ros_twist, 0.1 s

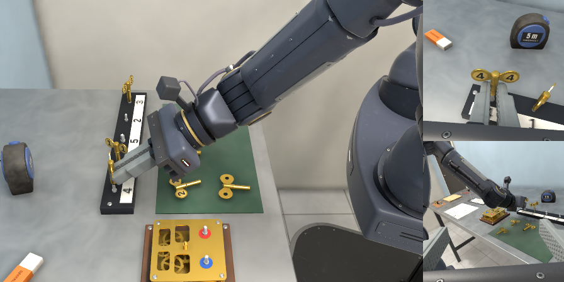R 272 -74 240, 29 96 -7, 94 -30 -16, 110. L 524 364 56, 71 46 -53, 54 -84 0, 7. Base. Camera 265 748 510, 22 -72 -65, -94 -33 5

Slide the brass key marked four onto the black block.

right_twist: {linear: {x: 0.000, y: 0.000, z: 0.000}, angular: {x: 0.00, y: 0.00, z: 0.00}}
right_gripper: {position: 0.110}
left_twist: {linear: {x: 0.002, y: -0.003, z: -0.025}, angular: {x: 0.00, y: 0.00, z: 0.00}}
left_gripper: {position: 0.000}
cmd_vel: {linear: {x: 0.000, y: 0.000}, angular: {z: 0.00}}
